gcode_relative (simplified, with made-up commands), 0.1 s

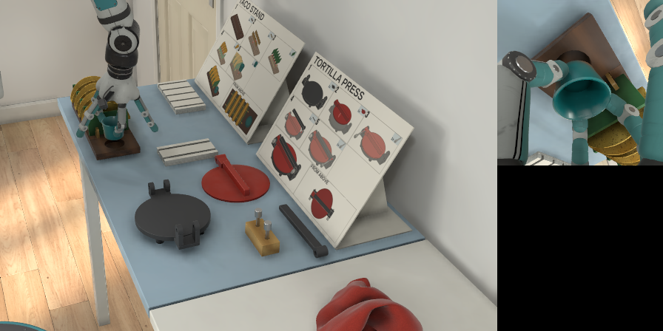R 448 -67 78, -5 21 -98, 34 92 18, 51, tips 0 -32 147, 89 -29 145, 20 28 146, -20 27 147, -97 -31 142. Base. Camera -405 -1448 921, 59 62 -51, 73 -68 3

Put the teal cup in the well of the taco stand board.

G91 G1 X0.2 Y-0.2 Z-5.1 A-0.5 B0.2 C-0.1 S36.3
